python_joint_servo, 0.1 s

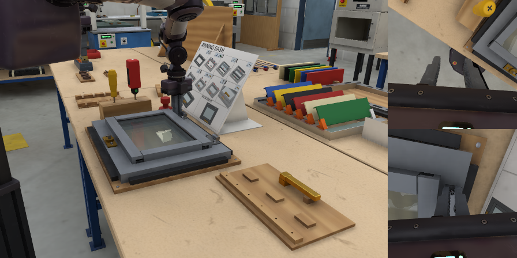R joints 82 3 -111 51 -67 7 -114, 567 -40 52, 0 0 -100, 97 -25 0, 8. L joints 130 59 -123 127 -80 16 -26, 384 247 268, 0 0 -100, -1 -100 0, 40. Torso joints 844. Base. Camera -361 -764 452, 76 53 -37, 57 -82 0
right.servo_j([1.423, 0.052, -1.944, 0.895, -1.178, 0.117, -1.994])
right.gripper.move(0.008)
left.servo_j([2.261, 1.027, -2.152, 2.223, -1.392, 0.281, -0.462])
left.gripper.move(0.040)
torso.move(0.844)
base.move(0.000, 0.000, 0.000)

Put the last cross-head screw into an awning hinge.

right.servo_j([1.424, 0.049, -1.944, 0.890, -1.179, 0.119, -1.995])
right.gripper.move(0.018)
left.servo_j([2.260, 1.027, -2.152, 2.221, -1.391, 0.281, -0.463])
